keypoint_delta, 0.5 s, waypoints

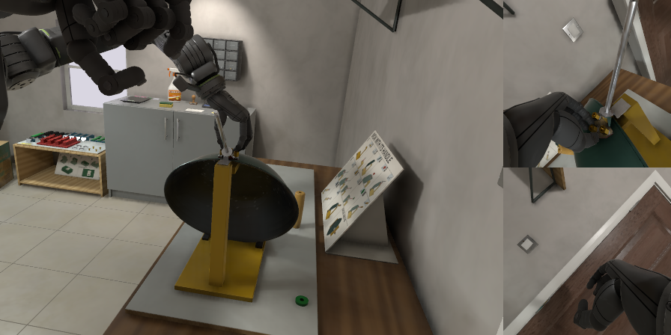R -61 29 264, 63 77 -10, 76 -64 -11, 11, tips 14 23 91, 14 56 92, 5 36 62, -8 34 55, -17 33 50. L -26 224 758, 0 100 0, -98 0 21, 12, tips 13 -26 104, 18 -51 105, 4 -52 105, -11 -52 102, -23 -54 92. Base. Camera 538, 3 33 94, 100 -8 0

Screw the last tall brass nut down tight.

R500500500497503501504497500t500500500i501499500m500500500r500500500l500500499 L500500500512500498488500503t500495500i500505501m500508500r500507500l500509500 B500500500
